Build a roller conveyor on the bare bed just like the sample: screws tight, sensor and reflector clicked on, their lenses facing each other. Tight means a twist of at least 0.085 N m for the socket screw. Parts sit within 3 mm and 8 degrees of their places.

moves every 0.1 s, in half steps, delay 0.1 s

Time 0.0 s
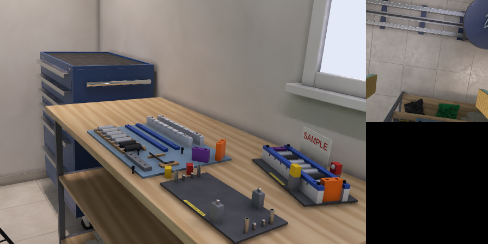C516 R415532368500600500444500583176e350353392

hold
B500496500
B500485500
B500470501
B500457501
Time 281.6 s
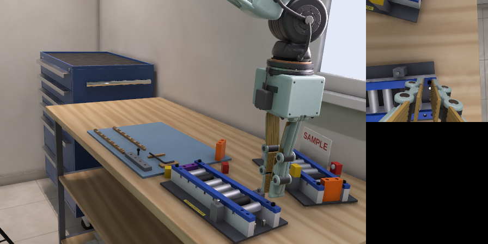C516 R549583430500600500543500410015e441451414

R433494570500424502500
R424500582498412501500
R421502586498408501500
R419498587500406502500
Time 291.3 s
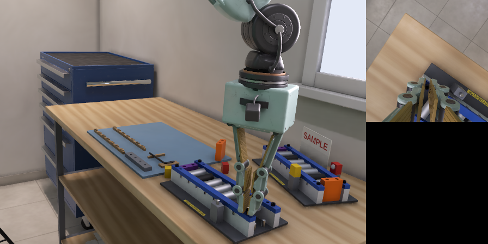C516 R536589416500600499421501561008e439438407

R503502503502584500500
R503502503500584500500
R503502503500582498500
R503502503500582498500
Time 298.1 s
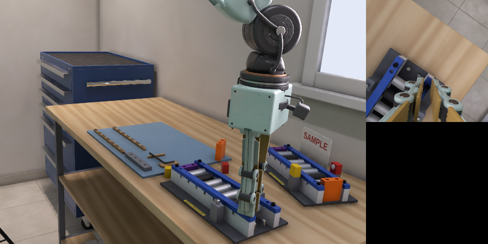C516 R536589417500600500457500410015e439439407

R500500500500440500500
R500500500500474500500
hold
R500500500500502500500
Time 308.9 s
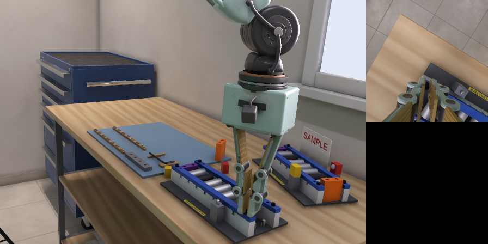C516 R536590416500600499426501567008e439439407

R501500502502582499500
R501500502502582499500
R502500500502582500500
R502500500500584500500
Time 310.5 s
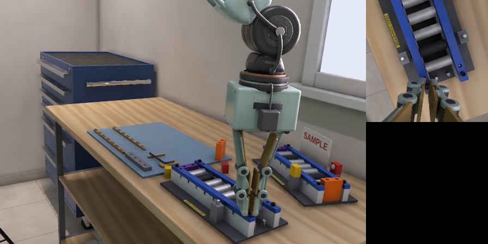C516 R536590417500600499600500502008e439439408

R500502500500582498500
R500502500500582498500
R500502500500584500500
R500502500500584502500
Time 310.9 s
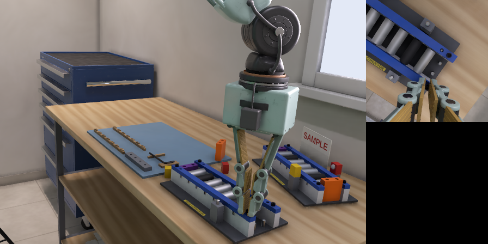C516 R536590417500600500578500438008e439439407

R500502500500582500500
R500502500500580498500
R500502500500558500500
R500502500500534502510
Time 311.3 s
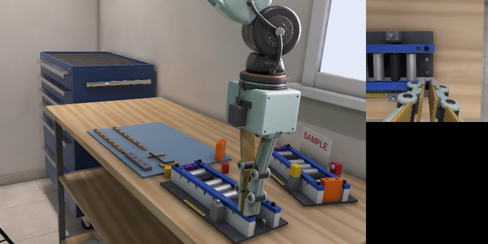C516 R536590417500600500534500406008e439439407

R500502500500514502507
hold
hold
hold
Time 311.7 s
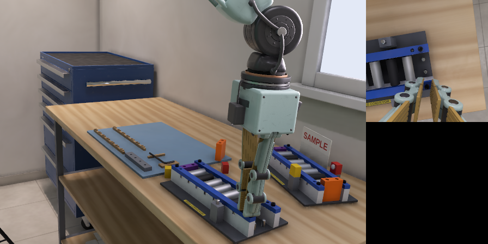C516 R536590417499600500528500404015e439440407

hold
hold
R500500500500466500500
R500500500500430500500
R500500502500416500500
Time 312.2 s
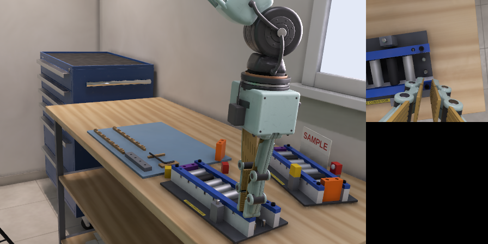C516 R536590416499600500537500407015e439440407

R500500500500416500500
R500500500500416500500
R500500500500414500500
R500500500500416500500
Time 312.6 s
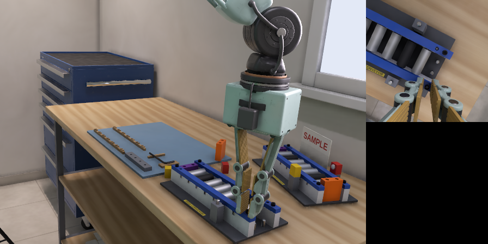C516 R536590417499600500584500446015e439440407

R500498500500416500500
R500500500500416500500
R500500500502416500500
R500500500502416500500
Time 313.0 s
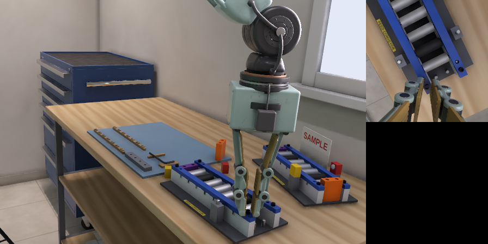C516 R536590417500600499599500513015e439439407

R502500499500416500500
R500500500500416500500
R500500500500416500500
R500500500500416500500
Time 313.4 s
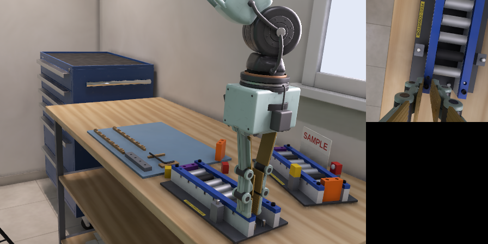C516 R536590417500600500578500563015e439439407

R500500500500416500500
R500502500500418500500
R500500500500418500500
R500498500500418500500
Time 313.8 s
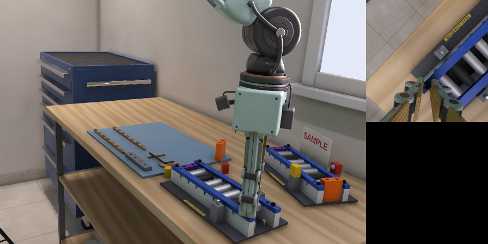C516 R536590417500600500519500598015e439439407

R500500500500420500500
R500500500500420500500
R500500500500420500500
R500500500500418500500
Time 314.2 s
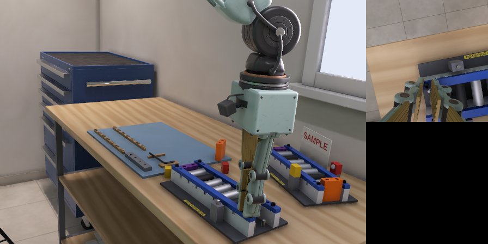C516 R536590417500600500467500594015e439439407

R500500500500418500500
R500500500500420500500
R500500500500420500500
R500500500500420500500
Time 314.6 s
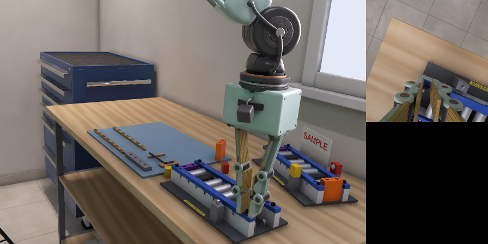C516 R536590417500600500415500553015e439439407

R500500500500420500500
R500500500500418500500
R500500500500418500500
R500500500500418500500
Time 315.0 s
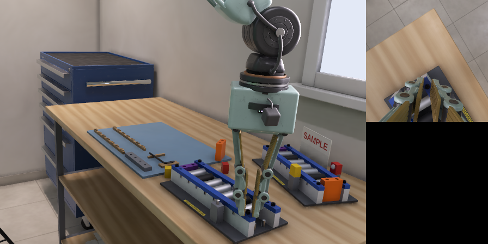C516 R536590417500600500400500495015e439439407

R500500500500418500500
R500500500500416500500
R500500500500416500500
R500500500500416500500
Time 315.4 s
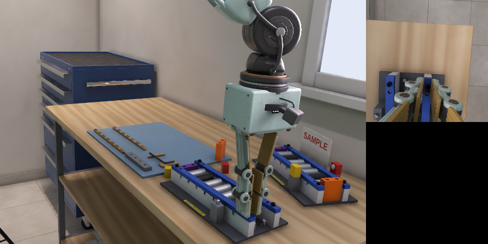C516 R536590417500600500421500438015e439439407

R500500500500416500500
R500500500500416500500
R500500500502418500485
R500500500502442500500
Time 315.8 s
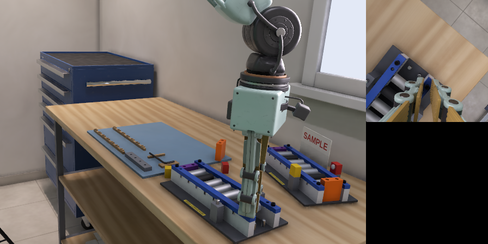C516 R536590417500600500472500404015e439439407

R500500500500474500500
hold
R500500502500502500500
R500500500500526500500
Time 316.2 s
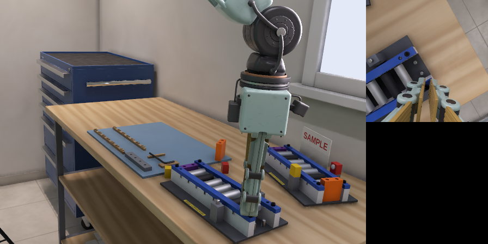C516 R536590416500600500491500400008e439439407

R500500500500558500500
R500500500500578500500
R500500502500584500500
R500500502500584500500
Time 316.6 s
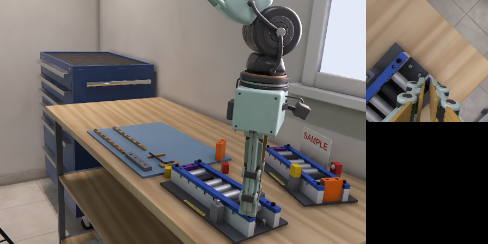C516 R536590416500600500457500410008e439439407

R500500502500582500500
R500500502500582500500
R501500502500584500500
R501500502502584500500
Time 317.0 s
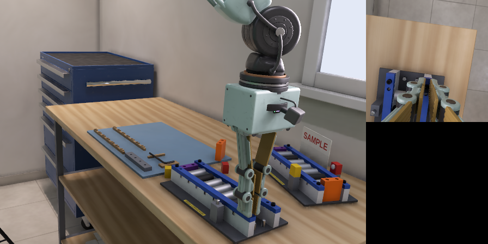C516 R536590416500600500409500458008e439439407

R501500502502582500500
R501500502500582498500
R501500502500584500500
R501500502500584500500
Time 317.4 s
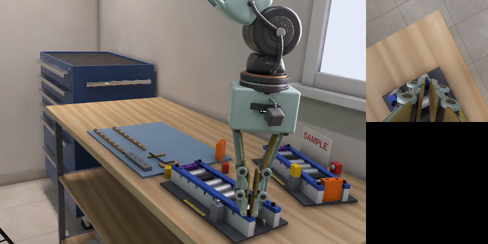C516 R536590416501600499402501519008e439439407

R501500502502582500500
R501502502500582498500
R501502502500582498500
R501502502500584500500
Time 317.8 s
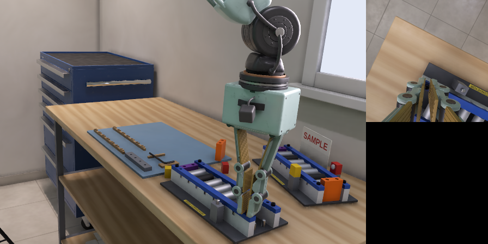C516 R536590416501600499431501572008e439438407

R502502500502584500500
R502500500502582499500
R502502500500582498500
R501502502500582500500
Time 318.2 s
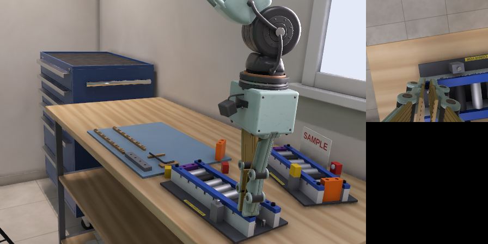C516 R536590416501600500485500599008e439438407

R502502500500582500500
R502502500502584499500
R502502500500584498500
R502502500500582500500
